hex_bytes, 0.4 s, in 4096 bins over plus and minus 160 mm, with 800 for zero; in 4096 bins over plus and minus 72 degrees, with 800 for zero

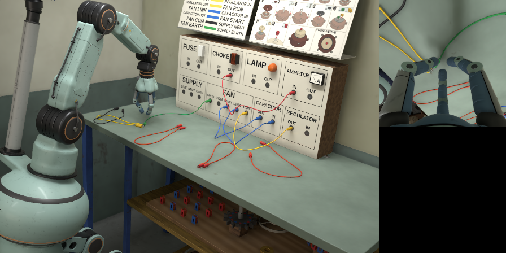R -149 572 1778, 1 100 6, 100 -1 -5, 20, tips 0 -18 147, 15 9 147, -16 9 147. Base. Camera 630, 2 34 94, 100 -7 0

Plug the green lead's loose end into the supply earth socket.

7F281B82081279A43BDB8800800800800800800800800800800800800
